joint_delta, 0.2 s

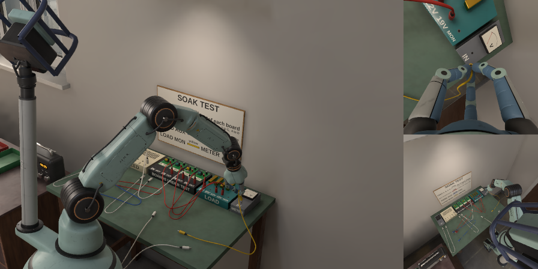R joints 26 35 88 22 33 18, 572 -248 124, 35 -1 -94, 47 -87 18, 2, tips 0 -7 146, 10 5 147, -7 4 146. Torso joints 262. Base. Camera -752 -960 1131, 74 51 -45, 58 -81 3

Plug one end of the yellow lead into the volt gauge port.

R486532430429571577498t500501500i495498498m502499499 B500500500
